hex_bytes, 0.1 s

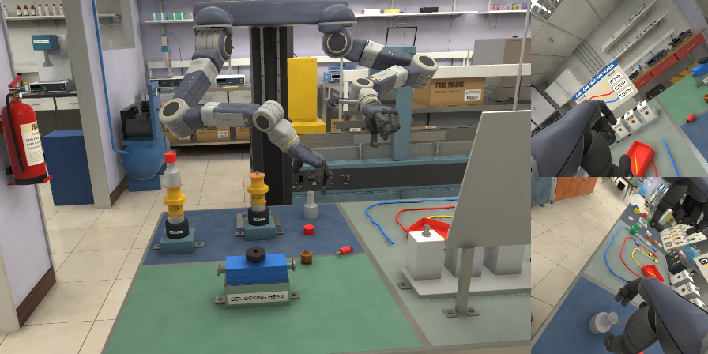R 116 399 1151, 0 100 0, 100 0 -5, 54, tips 15 12 124, 24 82 125, 7 81 125, -10 40 66, -21 39 60. L 303 275 1128, 8 85 -51, -12 52 85, 34, tips 16 -13 109, 15 -81 110, 6 -44 74, -9 -40 66, -21 -39 59. Base. Camera 488, -1 30 95, 100 3 0

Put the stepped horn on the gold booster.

80180988C8008008008357F37B780080080D8008008008008007F780F8007F380D800800800800800800A41800800800800800800800800800800800800800800800800800800
